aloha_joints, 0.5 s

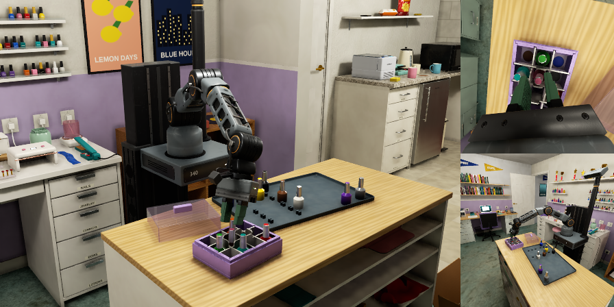R joints 20 57 60 -24 49 -118, 655 -274 114, 17 -38 -91, -93 -37 -1, 26. Torso joints 577. Base. Camera 1461 -971 622, -72 62 -30, 65 76 0
[0.345, 0.990, 1.044, -0.414, 0.848, -2.059, 0.28, 0.577, 0.000, 0.000, 0.000]

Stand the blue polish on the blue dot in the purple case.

[0.284, 0.707, 1.556, -0.552, 0.663, -1.840, 0.31, 0.577, 0.000, 0.000, 0.000]
